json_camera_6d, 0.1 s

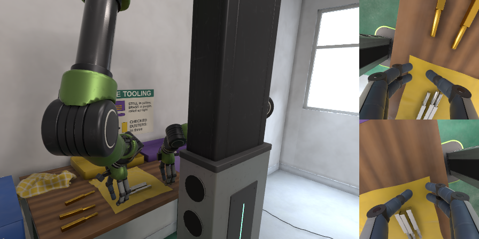R -59 269 952, -4 98 21, 51 20 -84, 25, tips 0 -21 145, 12 20 147, -12 21 147. L -234 295 798, -4 98 20, -79 -16 59, 25, tips 0 21 146, 12 -21 146, -12 -20 147. Base. Camera 1344, 4 -98 -21
{"right": {"position": [-0.059, 0.269, 0.952], "rotation": [0.862, -0.077, 0.500, 0.505, 0.200, -0.840], "gripper": 0.025, "thumb": [0.000, -0.021, 0.145], "index": [0.012, 0.020, 0.147], "middle": [-0.012, 0.021, 0.147]}, "left": {"position": [-0.234, 0.295, 0.798], "rotation": [-0.608, 0.136, -0.782, -0.793, -0.157, 0.589], "gripper": 0.025, "thumb": [0.000, 0.021, 0.146], "index": [0.012, -0.021, 0.146], "middle": [-0.012, -0.020, 0.147]}, "base": [0.000, 0.000, 0.000]}

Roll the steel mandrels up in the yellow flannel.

{"right": {"position": [-0.062, 0.273, 0.947], "rotation": [0.770, -0.100, 0.630, 0.637, 0.181, -0.749], "gripper": 0.025, "thumb": [0.000, -0.021, 0.146], "index": [0.012, 0.020, 0.147], "middle": [-0.012, 0.021, 0.147]}, "left": {"position": [-0.230, 0.298, 0.800], "rotation": [-0.718, 0.112, -0.687, -0.694, -0.176, 0.698], "gripper": 0.025, "thumb": [0.000, 0.021, 0.146], "index": [0.012, -0.021, 0.146], "middle": [-0.012, -0.020, 0.146]}, "base": [0.000, 0.000, 0.000]}
